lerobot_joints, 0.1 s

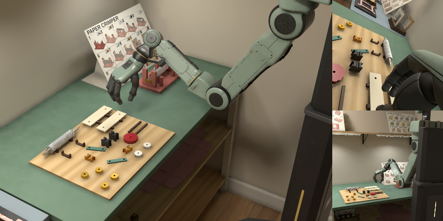R joints -5 25 96 35 -98 -51, 630 181 118, 3 5 -100, 37 93 6, 29, tips 20 32 149, 27 80 150, 5 80 150, -16 81 145. Torso joints 637. Base. Camera -440 1326 1099, 50 -67 -55, -79 -62 3
{"j1.pos": -5.3, "j2.pos": 25.0, "j3.pos": 95.9, "j4.pos": 35.3, "j5.pos": -97.7, "j6.pos": -51.1, "grip.pos": 25, "thumb_x.pos": 19.6, "thumb_y.pos": 32.3, "thumb_z.pos": 148.9, "index_x.pos": 26.9, "index_y.pos": 79.9, "index_z.pos": 150.2, "middle_x.pos": 5.4, "middle_y.pos": 80.2, "middle_z.pos": 150.1, "ring_x.pos": -16.3, "ring_y.pos": 80.8, "ring_z.pos": 145.2, "t1.pos": 636.7, "forward.pos": 0.0, "left.pos": 0.0, "turn_left.pos": 0.0}

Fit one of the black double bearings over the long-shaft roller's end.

{"j1.pos": -11.5, "j2.pos": 26.5, "j3.pos": 91.8, "j4.pos": 35.9, "j5.pos": -98.4, "j6.pos": -55.2, "grip.pos": 25, "thumb_x.pos": 19.0, "thumb_y.pos": 32.1, "thumb_z.pos": 149.3, "index_x.pos": 26.9, "index_y.pos": 80.1, "index_z.pos": 150.2, "middle_x.pos": 5.4, "middle_y.pos": 79.7, "middle_z.pos": 149.7, "ring_x.pos": -16.4, "ring_y.pos": 80.8, "ring_z.pos": 145.2, "t1.pos": 636.7, "forward.pos": 0.0, "left.pos": 0.0, "turn_left.pos": 0.0}
